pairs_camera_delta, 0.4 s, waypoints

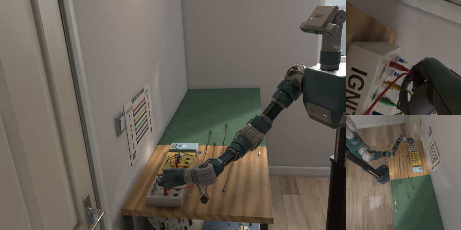R -30 282 1481, -35 8 94, -92 19 -35, 0, tips 17 38 106, 19 52 108, 6 45 63, -10 41 57, -22 41 51. Base. Camera 851, -8 -94 -34

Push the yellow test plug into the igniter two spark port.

position x=+3 y=+11 z=+4 rotation rx=+0.0 ry=+0.0 rz=-0.1 thumb thumb_x=+3 thumb_y=+14 thumb_z=-8 index index_x=+3 index_y=-14 index_z=-10 middle middle_x=+0 middle_y=+0 middle_z=-1 ring ring_x=+0 ring_y=+2 ring_z=-1 little little_x=+0 little_y=+0 little_z=+0 | base forward=+0 left=+0 turn_left=+0.0
